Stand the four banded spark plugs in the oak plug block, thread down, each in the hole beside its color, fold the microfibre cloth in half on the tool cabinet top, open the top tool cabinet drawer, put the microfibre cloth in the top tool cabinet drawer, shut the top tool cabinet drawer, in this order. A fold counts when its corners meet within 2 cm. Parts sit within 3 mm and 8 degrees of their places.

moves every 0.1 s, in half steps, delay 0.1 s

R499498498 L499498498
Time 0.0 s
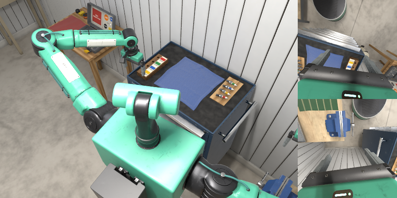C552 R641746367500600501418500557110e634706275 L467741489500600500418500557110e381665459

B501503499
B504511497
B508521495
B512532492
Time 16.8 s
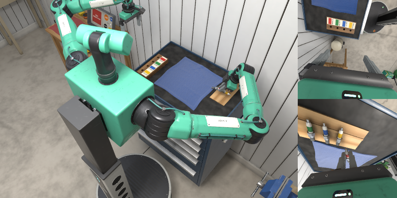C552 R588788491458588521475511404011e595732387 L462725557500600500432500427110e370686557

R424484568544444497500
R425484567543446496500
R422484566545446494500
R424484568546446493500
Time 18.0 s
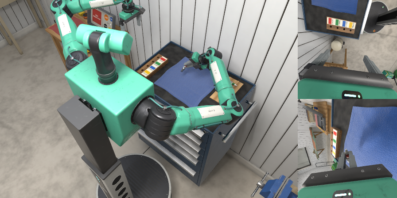C552 R539779536435566538569572493011e579748421 L462725557500600500432500427110e370686557

R425488567558460486500
R427488565558462486500
R427490565560462485500
R427490565560464482500
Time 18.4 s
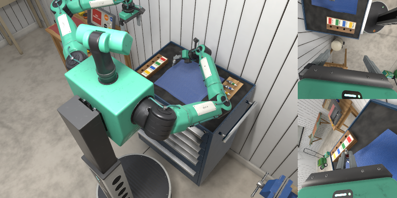C552 R525778549429557542571561536011e569753433 L462725557500600500432500427110e370686557

R427490565560468482500
R431492561559470483500
R436496555553474485500
R446502544542480489500
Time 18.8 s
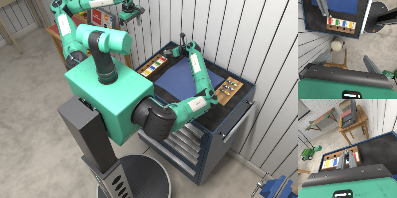C552 R508776565424546546560524576011e555756446 L462725557500600500432500427110e370686557

R460508530529488492500
R477510516516494494500
R489508506507498496500
hold
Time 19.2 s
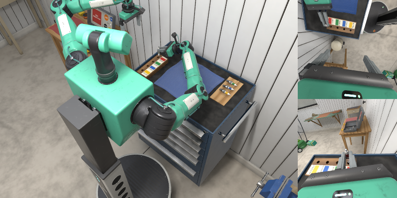C552 R499778573422541547552502585011e546756452 L462725557500600500432500427110e370686557

hold
R500498497
hold
hold
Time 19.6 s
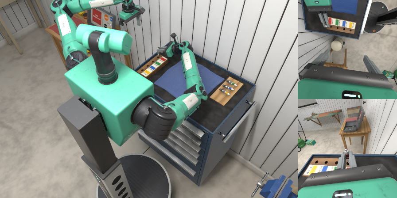C552 R498779573422541547552500585011e545757453 L462725557500600500432500427110e370686557

hold
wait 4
R501496494
hold
hold
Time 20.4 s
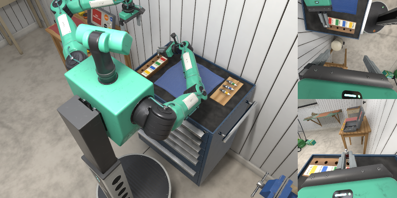C552 R498779573422541547552500585011e545756453 L462725557500600500432500427110e370686557

hold
R499500493
R498504491
R497508490
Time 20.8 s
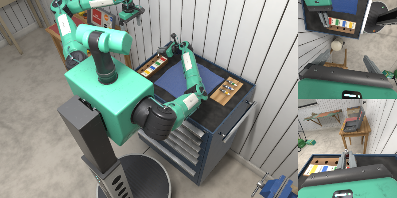C552 R498779573422541547552500585011e545757452 L462725557500600500432500427110e370686557

R494512489
R495516491
R496518493
R499520496
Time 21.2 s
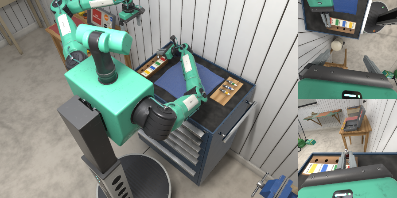C552 R498782571422541547552501585011e545759451 L462725557500600500432500427110e370686557

R499520496
R501518494
R501514494
hold
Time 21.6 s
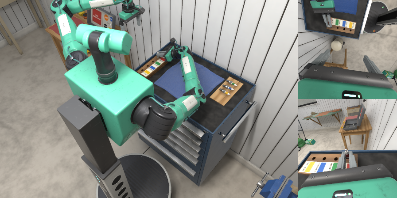C552 R497787571422540548552500585011e544760451 L462725557500600500432500427110e370686557

hold
R500498497500500500500
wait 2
R502498496500500500517
hold
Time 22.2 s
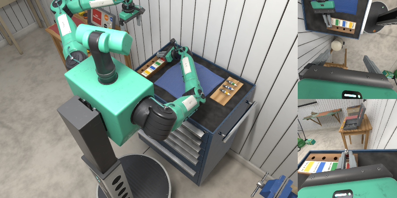C552 R497787571422540548552500585011e543760451 L462725557500600500432500427110e370686557

hold
R499498496
R499496496
R505494493
R512488490
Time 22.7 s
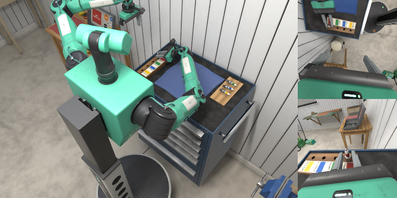C552 R498788571422541548552500585028e543760451 L462725557500600500432500427110e370686557

R520478483
R529468476500502500503
R543460467494504502500
R552458462487508506500
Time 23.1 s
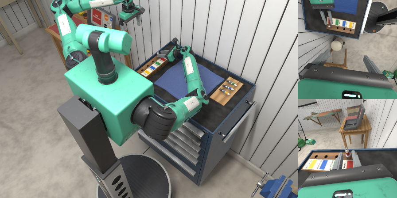C552 R501785569422541548552500585029e548760448 L462725557500600500432500427110e370686557

R557464456474514509500
R562476449462520513500
R565488447451528517500
R568498444446532519500
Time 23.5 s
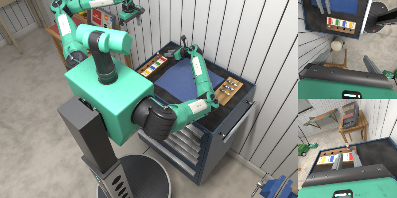C552 R512777562424544548559514579031e560758440 L462725557500600500432500427110e370686557

R567502443444536520500
R568504441443538519500
R568504441443540519500
R568502441444540520500
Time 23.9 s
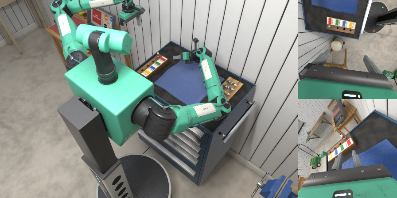C552 R528778549430554547572553545031e571754429 L462725557500600500432500427110e370686557

R568504441447542520500
R567504443449542516500
R568506441449544516500
R568504444449546516500
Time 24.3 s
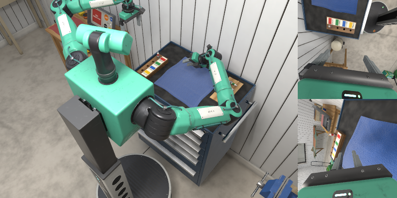C552 R542779537436563545570572498031e580749419 L462725557500600500432500427110e370686557

R568508441451550517500
R567506443453550515500
R568506441453550515500
R570506443455550514500
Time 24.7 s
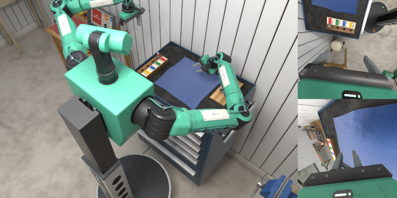C552 R557781526444571542551570450031e587743408 L462725557500600500432500427110e370687557

R570508443456552513500
R568508441459554513500
R568508441459556513500
R567508443460558512500
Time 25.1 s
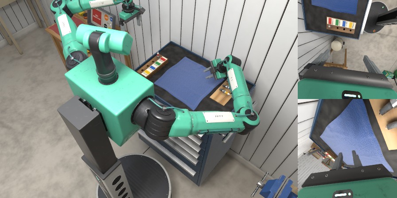C552 R572783514451579538518552417031e592738399 L462725557500600500432500427110e370686557

R568508444462558510500
R567510443464558509500
R568510441464560509500
R567510443466560509500
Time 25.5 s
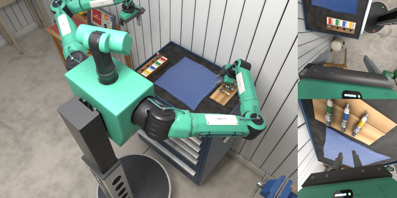C552 R586785503460585534476527407031e594733390 L462725557500600500432500427110e370686557

R562508449471554508500
R551508455475546505500
R536506468483534504500
R523502478488522502500
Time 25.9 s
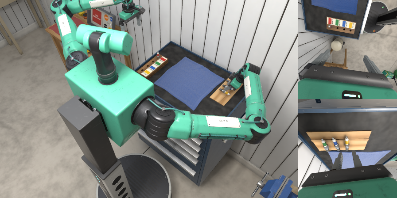C552 R599787492467590530440505420031e596729384 L463725557500600500432500427110e370686557

R510500490496510501500
hold
R499498498500500500500
hold
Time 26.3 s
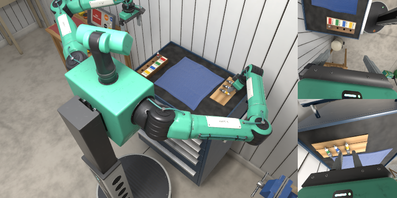C552 R602788489469591529432500426031e596729383 L463725557500600500432500427110e370686557

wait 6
R497500500
R496500501
hold
hold
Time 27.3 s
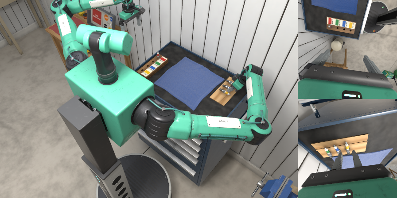C552 R602788490469591528432500426031e596729383 L463725557500600500432500427110e370686557

hold
R496506501
R493516504
R488530507
R486538509500502500500
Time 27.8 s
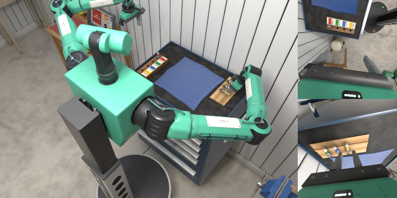C552 R601790491469591529432500426031e596729384 L463725557500600500432500427110e370686557

R490540503
R496532501
R499522498
R497514497
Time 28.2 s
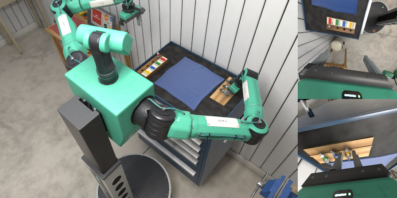C552 R600798492469591529432500427031e595733386 L463725557500600500432500427110e370686557

hold
hold
R500498500500500500469
hold
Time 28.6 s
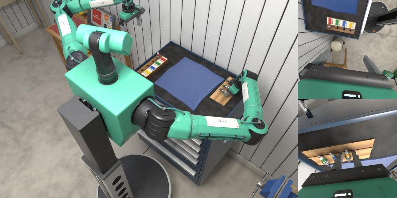C552 R600799492469591529432500427029e595734386 L463725557500600500432500427110e370686557

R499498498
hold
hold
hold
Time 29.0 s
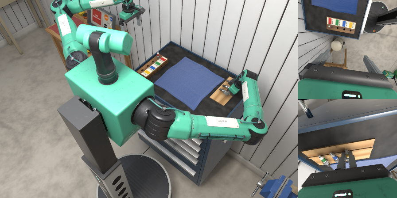C552 R600800492469591528432500427011e595734386 L463725557500600500432500427110e370686557

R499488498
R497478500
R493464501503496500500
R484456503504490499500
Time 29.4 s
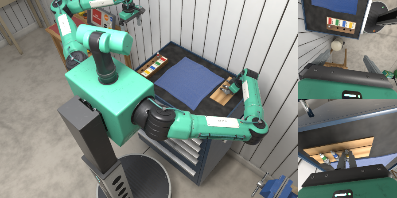C552 R600797492469591529432500427011e595733386 L463725557500600500432500427110e370686557

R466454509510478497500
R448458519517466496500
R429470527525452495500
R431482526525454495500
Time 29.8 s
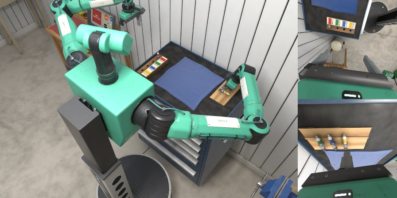C552 R593789494467589530444507418000e595731385 L462725557500600500432500427110e370686557

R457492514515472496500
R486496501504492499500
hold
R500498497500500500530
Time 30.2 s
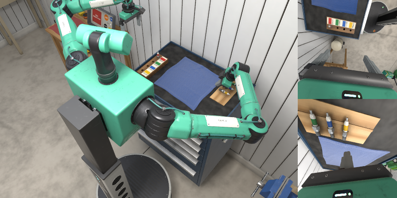C552 R584787498462587532463518409000e595733387 L462725557500600500432500427110e370686557

R505496496499502498500
R514496491496508501500
R530496483490516503500
R547498475485524504500
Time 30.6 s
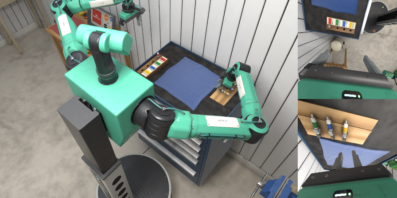C552 R586786497463587532459516410030e595732386 L462725557500600500432500427110e370686557

R554502471483530504500
R557506469483532504500
R548506473485526504500
R535506479490518503500
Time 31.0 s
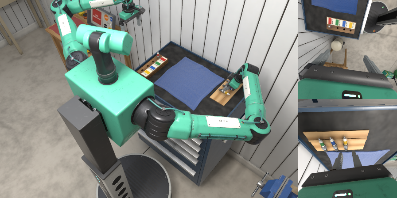C552 R598787492467590528441504419030e596730384 L463725557500600500432500427110e370686557

R517504489493510501500
hold
R499498498
hold
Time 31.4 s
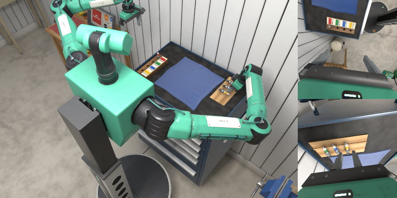C552 R601788490467591527436499423030e596729384 L463725557500600500432500427110e370686557

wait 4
R496506501
R494516505
R491530508
R489538509502500499500
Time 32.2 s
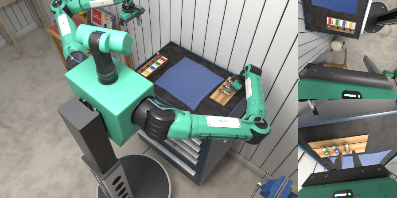C552 R601790491467591527436500423030e596730385 L462725557500600500432500427110e370686557

R491536505
R496528501
R497522497
R499514498
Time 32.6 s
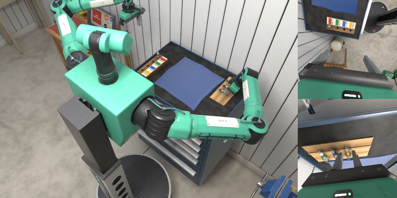C552 R599797492468591527436500423030e595734386 L463725557500600500432500427110e370686557

hold
R499500498
R499498498500500500470
hold
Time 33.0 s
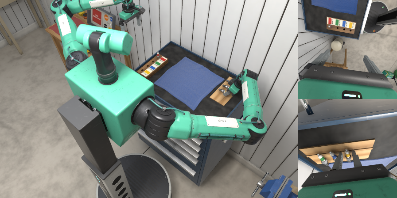C552 R599799492468591527436500423030e594734387 L463725557500600500432500427110e370686557

hold
hold
hold
hold
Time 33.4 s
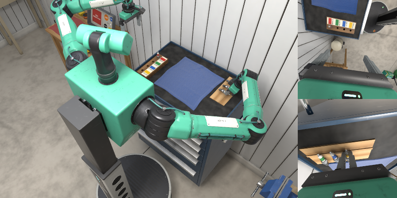C552 R599799492468591527436500423011e594734387 L463725557500600500432500427110e370686557

R497490497
R497480497
R494466499503496500500
R485456504506490501500
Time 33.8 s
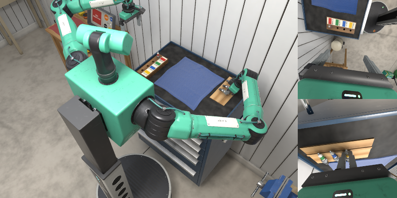C552 R599798492468591527436500423011e594734386 L463725557500600500432500427110e370686557

R466452512512480498500
R448458519517468496500
R429468527525454495500
R414478531529446494500
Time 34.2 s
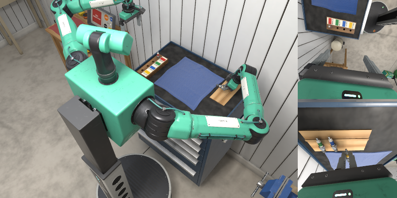C552 R593789495465589529447508415011e595732386 L463725557500600500432500427110e370686557

R409482534533442493500
R406484533536440491500
R406486533538442492500
R407486535539444491500
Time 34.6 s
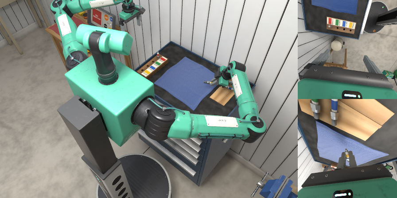C552 R574785502457584533487531406011e594735389 L462725557500600500432500427110e370686557

R407486535541444490500
R409486534542446489500
R406486533542446489500
R406486533544448487500
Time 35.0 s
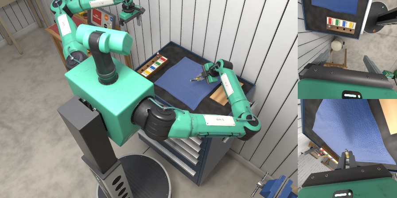C552 R555783510449577537527555421011e591741395 L462725557500600500432500427110e370686557

R407486535547448488500
R407488535548450486500
R410488532548452486500e477524542
R409488531548452486500
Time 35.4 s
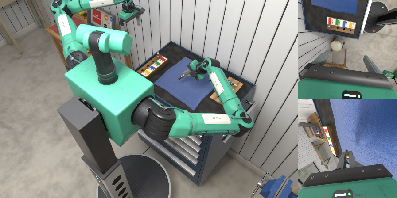C552 R535780517441570541557571459011e587747403 L462725557500600500432500427110e370686557

R409488531550454485500
R409490534551456484500
R409490534553458482500
R407490532554458484500
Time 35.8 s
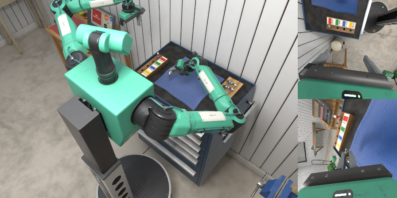C552 R516778525434562543571570507011e581753412 L462725557500600500432500427110e370686557

R407490532554460484500
R410490532556462483500
R410490532557464481500
R412492531557466481500
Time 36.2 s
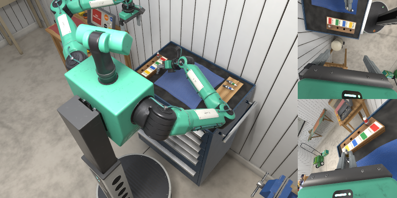C552 R496777533428553545570549553011e572759422 L462725557500600500432500427110e370686557

R415496529554468484500
R421498526550472485500
R437504524540480488500
R453508518528486493500
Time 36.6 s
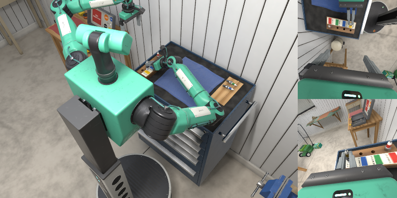C552 R478776540424544547558514581011e562764430 L462725557500600500432500427110e370686557

R472510510515492496500
R487508503506498498500
R496504498
hold
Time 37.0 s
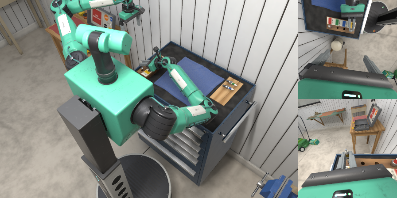C552 R471778543422541547552501585011e557767433 L462725557500600500432500427110e370686557

hold
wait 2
R502498496
hold
R501496494
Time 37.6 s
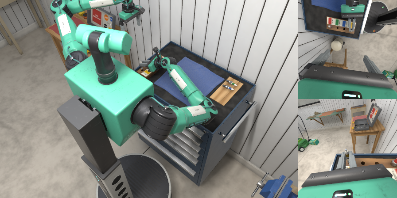C552 R471779543422541548553501585011e557767433 L462725557500600500432500427110e370686557

R501496494
hold
R500498497
hold
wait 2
